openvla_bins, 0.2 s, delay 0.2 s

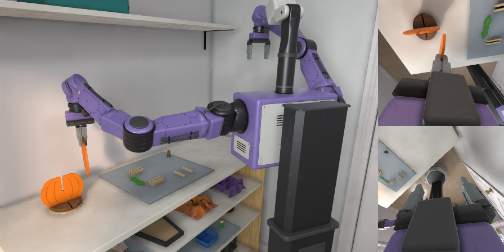R 368 -369 1487, 0 96 27, 94 -9 32, 94. L -401 61 1051, 1 96 27, 89 -13 43, 5. Base. Camera 599, 0 -96 -27

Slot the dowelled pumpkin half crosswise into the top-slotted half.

128 128 128 128 128 128 255 107 128 128 128 113 124 0 128 128 128
